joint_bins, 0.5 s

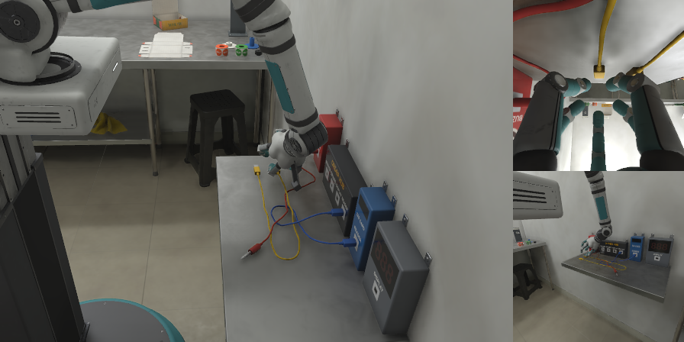R joints -6 69 88 -113 -54 -8, 554 242 852, -15 73 -66, -68 41 61, 45, tips 0 -31 146, 29 -10 147, 18 25 147, -18 24 147, -29 -9 147. Torso joints 825. Camera 398 -819 1511, 8 83 -55, 100 -6 4

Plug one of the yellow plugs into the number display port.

128 140 119 130 129 125 73 128 128 128 128 128 128 128 128 128 128 128 128 128 128 128 128
